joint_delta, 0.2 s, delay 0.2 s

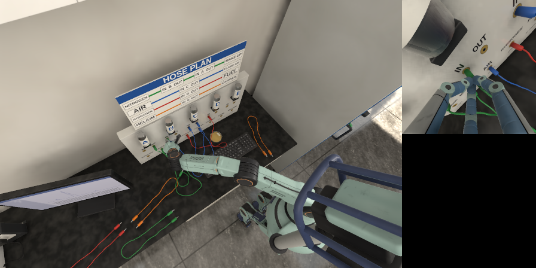R joints -42 58 49 117 -48 71, 676 424 180, 77 -12 -63, -64 -18 -75, 2, tips 0 1 146, 7 11 150, -7 11 150. Torso joints 268. Base. Camera 165 519 1216, 39 -25 -89, -53 -85 1

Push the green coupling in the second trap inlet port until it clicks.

R501498510481509519498t500505497i487488492m513488492 B500500500
